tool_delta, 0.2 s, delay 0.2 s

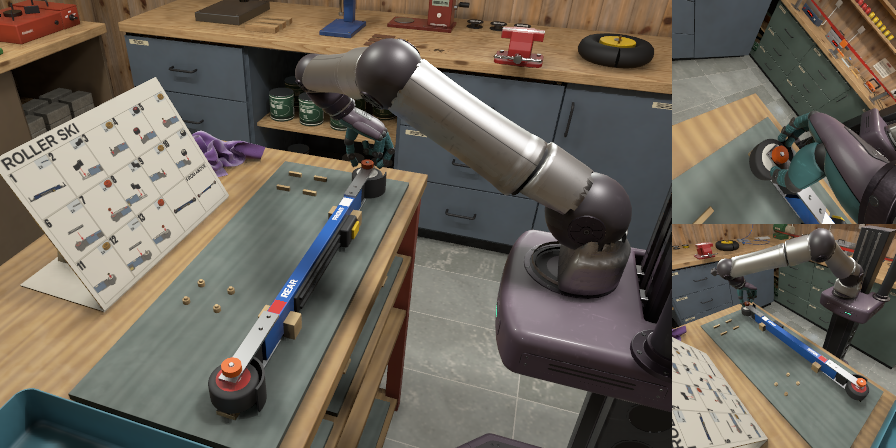R 74 586 1142, 1 100 0, 100 -1 3, 40, tips 14 20 124, 24 75 125, 6 74 126, -10 41 64, -21 39 57. Base. Camera 676, 0 55 83, 100 -1 0

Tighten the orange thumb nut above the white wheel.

R499504474500500500498t501501501i500499500m500500500r500499502l501501502 B500500500
